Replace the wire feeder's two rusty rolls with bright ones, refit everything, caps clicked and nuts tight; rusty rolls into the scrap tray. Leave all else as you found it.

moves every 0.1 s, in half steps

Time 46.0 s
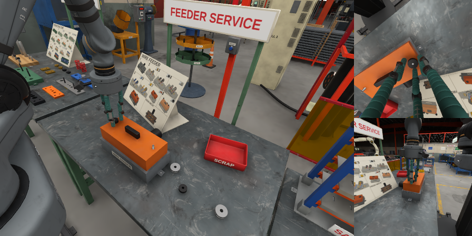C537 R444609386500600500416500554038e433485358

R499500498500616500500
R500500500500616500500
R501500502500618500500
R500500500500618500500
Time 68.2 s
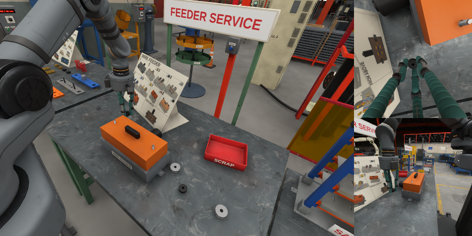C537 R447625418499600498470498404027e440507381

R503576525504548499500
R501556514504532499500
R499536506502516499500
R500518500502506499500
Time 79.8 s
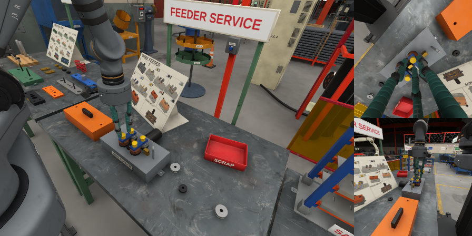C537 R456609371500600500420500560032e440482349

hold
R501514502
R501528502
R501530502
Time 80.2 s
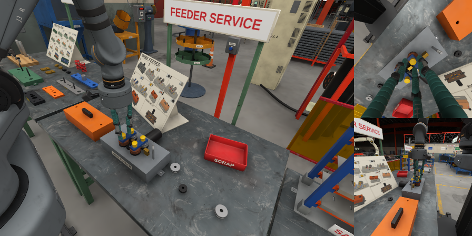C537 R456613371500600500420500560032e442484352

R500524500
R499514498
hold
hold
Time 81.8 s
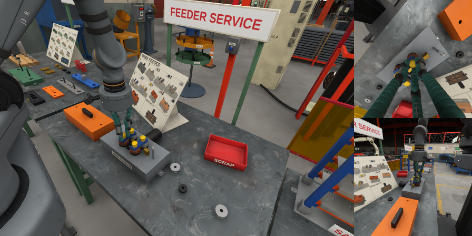C537 R456614371500600500420500560019e443486353

R499466498
R489466496
R462488486
R438514477e459502495
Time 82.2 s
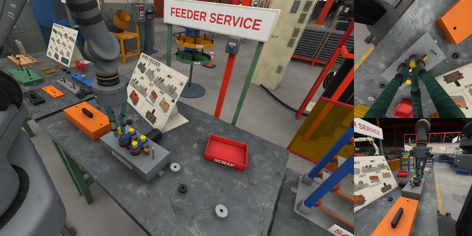C537 R450610369500600500420500560019e438481349

R424540472e454524505
R423560470e457540512
R430572473
R438578474
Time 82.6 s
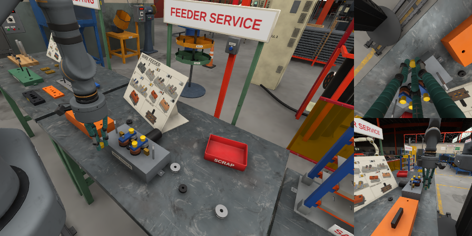C537 R434623362500600500420500560019e430489353

R451576481
R465568486
R480554493
R492538496
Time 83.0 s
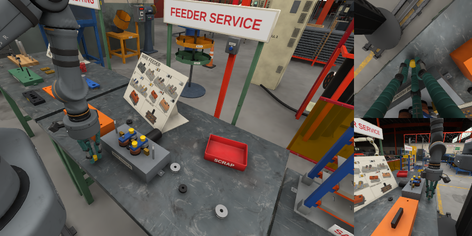C537 R428637360500600500420500560019e428503361

R499518498
hold
hold
hold
R500500500500500500513
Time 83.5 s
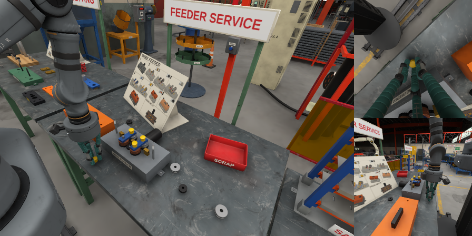C537 R428639360500600500420500560019e429505362

hold
hold
hold
hold
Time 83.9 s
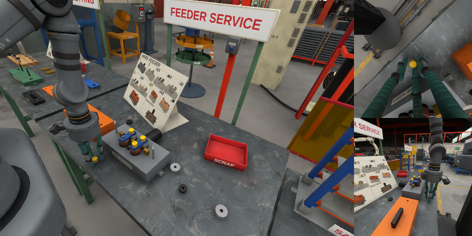C537 R428639360500600500420500560032e429505362

hold
R500490500
R500468500
R505448504
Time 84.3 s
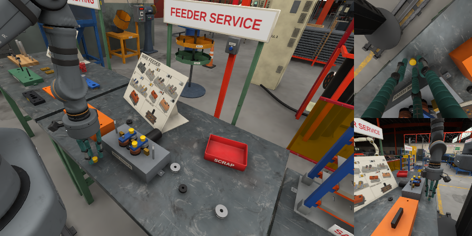C537 R428634360500600500420500560032e428502361

R519432508
R533426518
R546428525e493448443
R557434533e499462451
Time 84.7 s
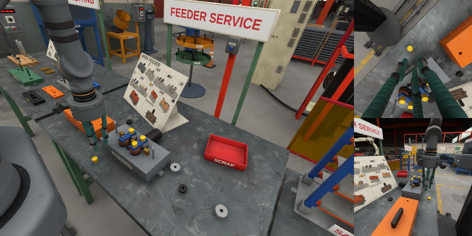C537 R436618365500600500420500560032e427489351

R562436533
R571448539
R581462545
R579474543
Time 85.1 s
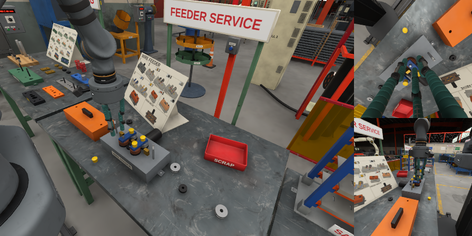C537 R451608373500600500420500560032e432483347

R573480541
R555496531
R534516519
R514528509
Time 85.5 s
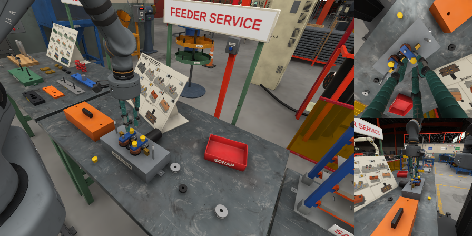C537 R462609379500600499420500560032e440486351

R505528504
R501526502
R500526500
R500520500
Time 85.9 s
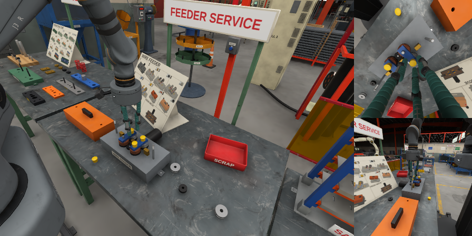C537 R462615379500600500420500560032e442490355

hold
hold
hold
R500500500500500500477
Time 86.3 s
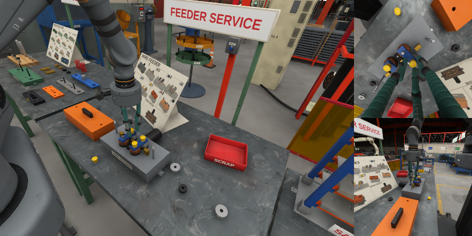C537 R462615379500600500420500560032e443490355

hold
hold
hold
hold
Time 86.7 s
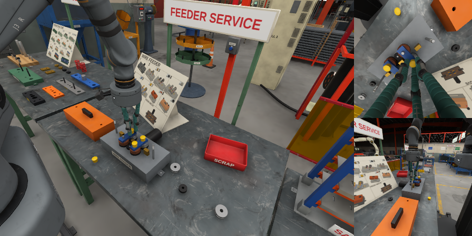C537 R462615379500600500420500560020e443491355

hold
hold
hold
hold
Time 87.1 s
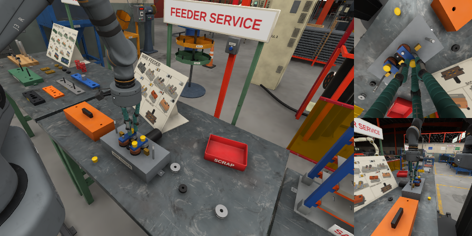C537 R462615379500600500420500560019e443491355

hold
R500490500
R501480502
R501472504
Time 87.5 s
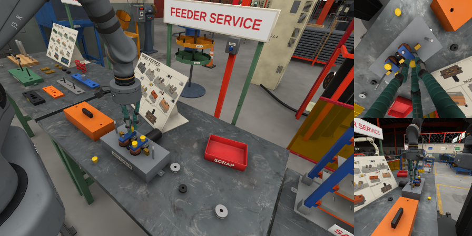C537 R462612379500600500420500560019e442489354

R504472512
R510486537
R519508563
R524540572
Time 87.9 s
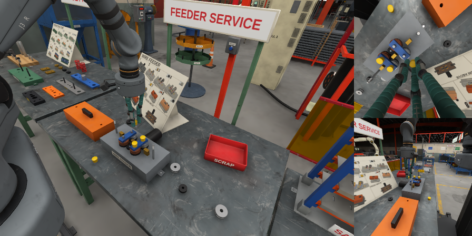C537 R465611389500600499420501560019e443490357

R521566569
R518578564
R516580558
R515576546
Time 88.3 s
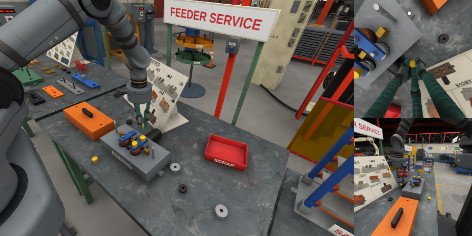C537 R469628402500600498420501560019e449506370

R511568534
R507550520
R503534508
R500518503
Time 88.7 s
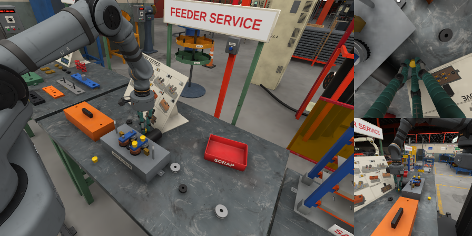C537 R470638406500600499420500560019e452516375

hold
R499500498
hold
R500500500500500500513
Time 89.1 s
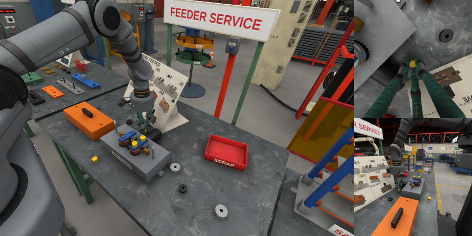C537 R470638406500600500420500560019e452517375

hold
hold
hold
R502496499500500500518
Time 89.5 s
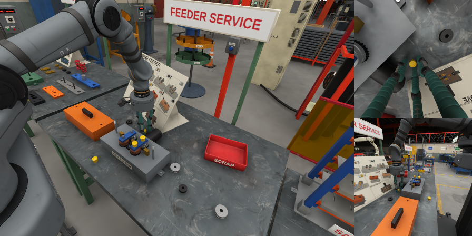C537 R470638406500600500420500560033e452517375

R500476497
R499452496e490464483
R494432485e480448470
R489418468
